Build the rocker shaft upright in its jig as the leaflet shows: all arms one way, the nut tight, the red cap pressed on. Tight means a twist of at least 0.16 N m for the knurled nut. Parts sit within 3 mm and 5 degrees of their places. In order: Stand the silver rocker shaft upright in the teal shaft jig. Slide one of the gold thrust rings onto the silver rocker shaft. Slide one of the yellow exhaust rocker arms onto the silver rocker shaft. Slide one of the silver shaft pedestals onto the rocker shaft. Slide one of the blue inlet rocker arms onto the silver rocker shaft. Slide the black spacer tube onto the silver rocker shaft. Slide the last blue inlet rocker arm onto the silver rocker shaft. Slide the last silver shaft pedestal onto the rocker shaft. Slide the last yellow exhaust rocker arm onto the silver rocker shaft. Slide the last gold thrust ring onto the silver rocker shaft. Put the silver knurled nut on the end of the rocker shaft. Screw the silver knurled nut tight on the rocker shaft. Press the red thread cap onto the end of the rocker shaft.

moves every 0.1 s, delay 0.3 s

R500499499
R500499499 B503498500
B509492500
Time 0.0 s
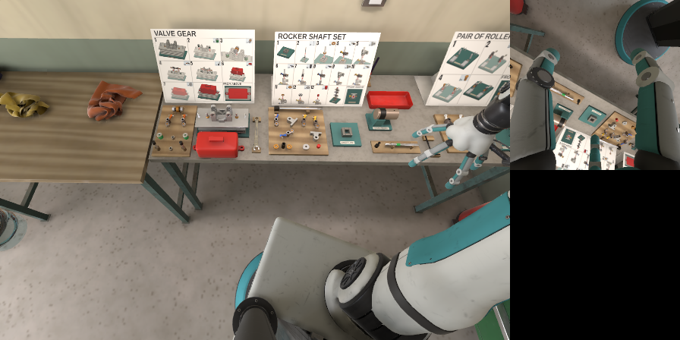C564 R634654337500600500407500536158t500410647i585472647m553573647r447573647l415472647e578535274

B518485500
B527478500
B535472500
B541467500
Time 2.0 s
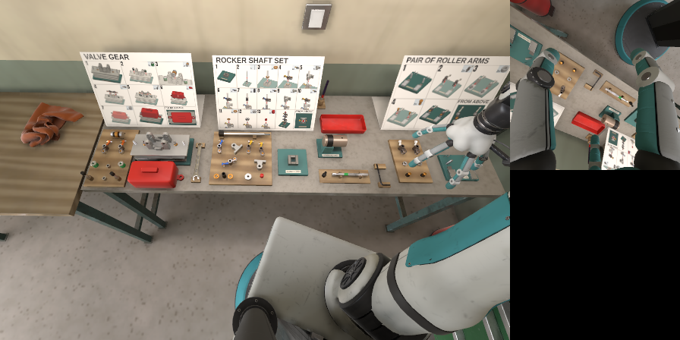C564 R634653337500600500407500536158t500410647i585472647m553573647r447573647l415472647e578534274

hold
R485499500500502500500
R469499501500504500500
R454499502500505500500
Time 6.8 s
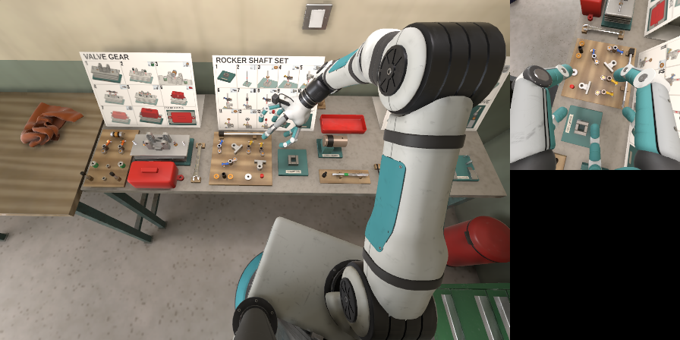C564 R517676376440579488556552564101t500436647i553483647m533545647r467545647l447483647e553553309

R505524516494517506500t500509500i488504500m493490500r507490500l512504500
R502523513496512504500t500510500i488504500m493490500r507490500l512504500
R501524512498508503500t500511500i488504500m493490500r507490500l512504500
R500525512499506502500t500512499i488504499m493490499r507490499l512504499
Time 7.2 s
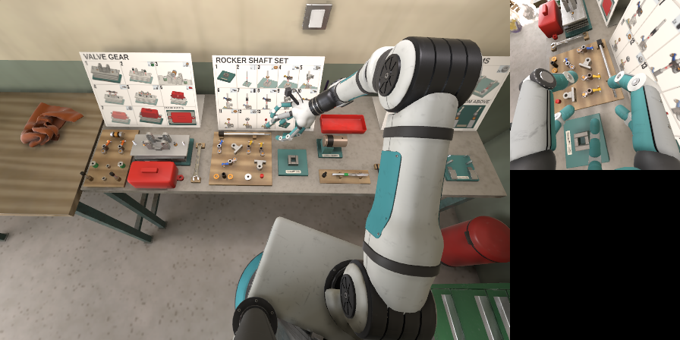C564 R521687387429570502567568529076t500447647i541487647m525534647r475534647l459487647e560564318

R499525511499505501500t500512499i488504499m493490499r507490499l512504499
R498524510499504501500t500511500i494502500m496495500r504495500l506502500
R498521509499504502500t500511500i495501500m497496500r503496500l505501500
R498515505t500511500i496501500m498497500r502497500l503501500
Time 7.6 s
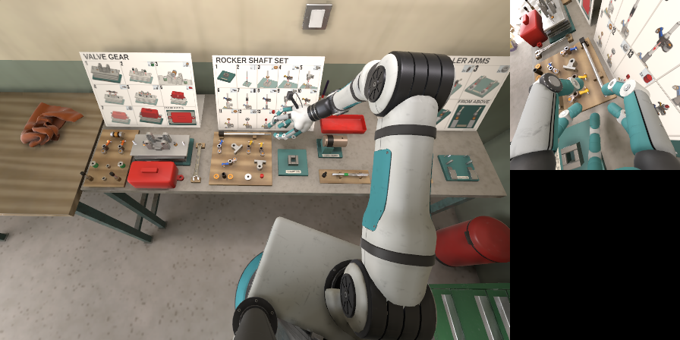C564 R521698393426567508567572518048t500460647i527491647m517523647r483523647l473491647e562574324

R497508502t500507499i498500499m499498499r501499499l502500499
R497502500500501500500t500505497i489503495m493491495r507491495l511504495
Rt500501500i499500500m499499500r501499500l501500500
Rt500503501
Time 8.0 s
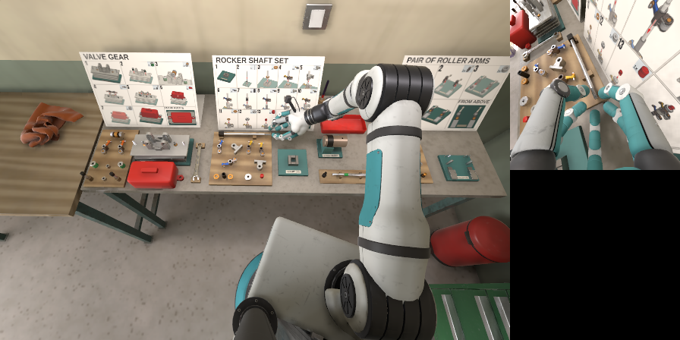C564 R520707397425566510566573514030t500475646i520493647m513517647r487517647l479493647e561584329

R501499499t500501502
Ri501500501m501501501r499501501l499500501
Rt500506497i491503495m495492495r506492495l509503495
Rt500502500i501500500m501501500r500501500l499500500
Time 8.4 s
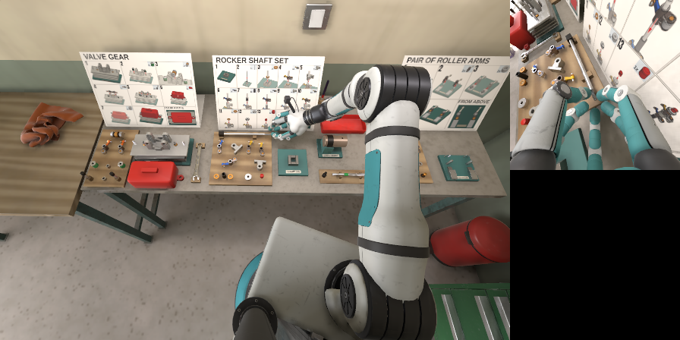C564 R520707397425566511566574513024t500477646i518494646m511515646r489515646l482494646e561584329

Rl498500501
hold
Rl498499501
R498503498
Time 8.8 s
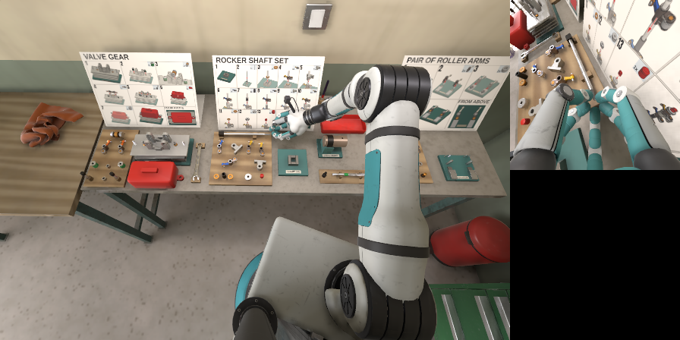C564 R520707397425566511567573513018t500481646i515495645m510513645r491513645l484495645e561584329

R495511497501501500500
R490514497501502500500
R485511498500502500500
R482505499
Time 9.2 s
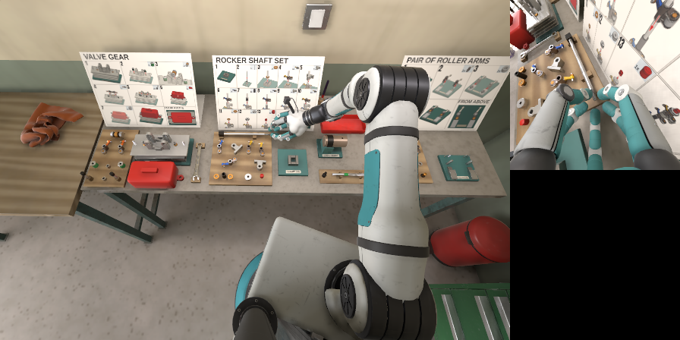C564 R519709397425566511567573513025t500480647i519494646m512517646r489517646l481494646e560586329

R482502499
R484500499r499501501
R486501498
R489502498t500504500i497501500m498498500r500500501l503501500
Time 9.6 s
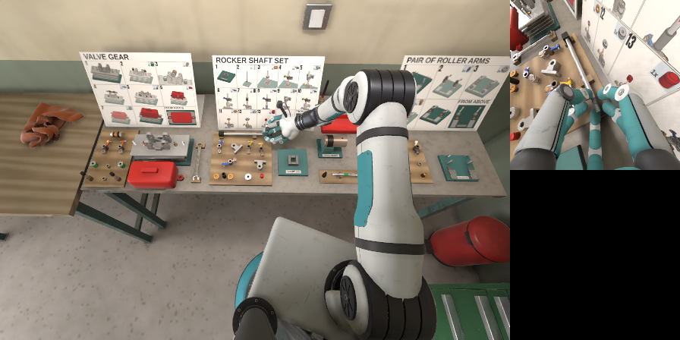C564 R511713397426566512567573512023t500480647i519494646m512517646r490515645l481494646e556588330

R495501499t500505500i496501500m497497500r501499502l504502500
Rt500505500i496502500
Rt500505500i496502500m497496500r502499501l505502500
Rt500505500i496502500m497496500r503497501l505501500
